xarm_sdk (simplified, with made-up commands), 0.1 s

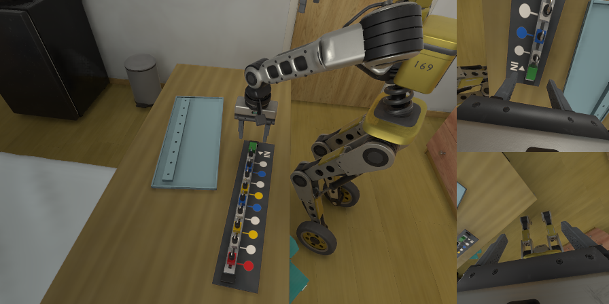R 341 -16 300, 0 0 -100, 0 -100 0, 110. L 253 459 78, 1 1 -100, 91 41 1, 60. Base. Camera -30 984 641, 39 -56 -73, -81 -59 1
right.set_servo_cartesian([341.1, -16.2, 300.3, -180.0, 0.0, -0.1])
right.set_gripper_position(850)
left.set_servo_cartesian([252.8, 458.6, 78.0, 179.6, -0.1, 114.3])
left.set_gripper_position(467)
base.move(0.0, 0.0, 0.0)

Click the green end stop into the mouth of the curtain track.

right.set_servo_cartesian([341.1, -16.1, 300.3, -179.9, 0.0, -0.1])
left.set_servo_cartesian([254.5, 463.3, 122.0, 179.7, 0.0, 114.4])
